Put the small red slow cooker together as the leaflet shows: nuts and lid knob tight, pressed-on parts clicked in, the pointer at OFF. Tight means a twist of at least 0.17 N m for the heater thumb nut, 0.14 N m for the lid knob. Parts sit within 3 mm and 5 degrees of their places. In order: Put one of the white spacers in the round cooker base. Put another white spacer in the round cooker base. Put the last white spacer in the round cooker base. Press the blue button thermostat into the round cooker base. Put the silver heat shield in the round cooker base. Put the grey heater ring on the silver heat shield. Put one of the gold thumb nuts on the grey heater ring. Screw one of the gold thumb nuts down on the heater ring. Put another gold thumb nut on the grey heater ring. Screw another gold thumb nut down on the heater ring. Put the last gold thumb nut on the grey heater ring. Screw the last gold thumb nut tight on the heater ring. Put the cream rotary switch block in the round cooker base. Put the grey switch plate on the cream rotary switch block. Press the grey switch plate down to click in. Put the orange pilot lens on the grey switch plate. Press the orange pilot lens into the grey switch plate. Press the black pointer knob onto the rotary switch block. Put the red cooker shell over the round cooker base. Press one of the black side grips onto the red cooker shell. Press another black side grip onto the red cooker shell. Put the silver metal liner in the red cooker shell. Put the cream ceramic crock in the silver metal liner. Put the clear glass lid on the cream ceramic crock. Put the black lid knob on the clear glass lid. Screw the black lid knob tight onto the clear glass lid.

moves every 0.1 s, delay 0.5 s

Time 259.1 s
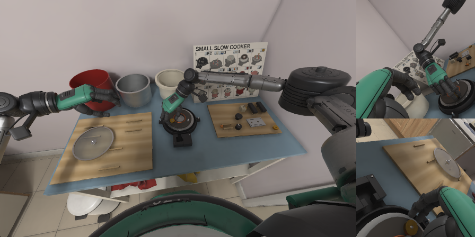C552 R496614341499600500412500453029t515526624i524569626m506569626r490540566l479539559e580546308 L442580323551582528428558461046t515484625i524423625m506423625r490460566l479461560e396586226 E491548

Rt500503499i500498499m500498499
R501500501500502499500t501508498i499495499m500495498r500500499l500500499
R500500500500504499500t502513496i499492498m500492497r500500497l500500497
R500500500500506500500t502516495i498490497m500490496
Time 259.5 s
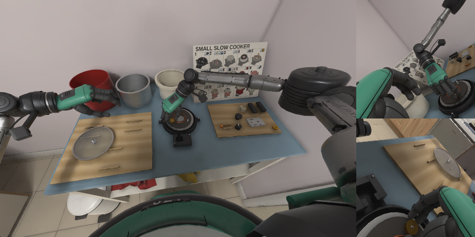C552 R496615341500600500412500453021t515529625i524565626m506565626r490540566l479539559e580546308 L442580323551582528428558462046t515484625i524423625m506423625r490460566l479461560e396586226 E491548

R501500500500516500500r500500497l501500497
R501500500500533500500r500500497e523488492
R502501500501542500500l501501498e523477493
R502501499501538500500m499492497r500500497l500500498
